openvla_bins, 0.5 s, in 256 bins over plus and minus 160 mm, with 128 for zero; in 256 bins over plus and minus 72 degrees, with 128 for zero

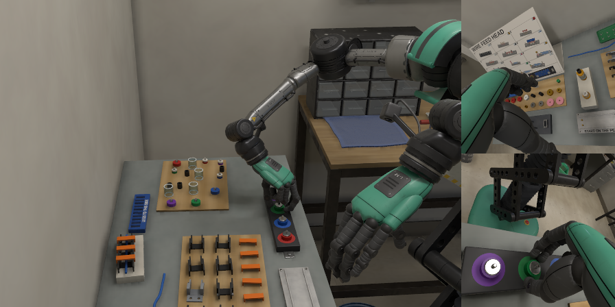R 124 129 1456, 0 89 45, 92 18 -35, 29, tips 15 25 125, 23 69 126, 6 69 126, -10 40 65, -21 39 58. L 196 142 815, 0 88 47, 90 -21 39, 96, tips 15 12 123, 21 -106 124, 4 -106 125, -13 -107 122, -28 -104 102. Base. Camera 827, 0 -89 -47

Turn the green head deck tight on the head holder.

129 128 128 128 35 80 78 128 128 128 128 128 128 128 128 128 128 128 129 128 128 129 128 128 128 128 128 128 255 128 128 128 128 128 128 128 128 128 128 128 128 128 128 128 128 128 128
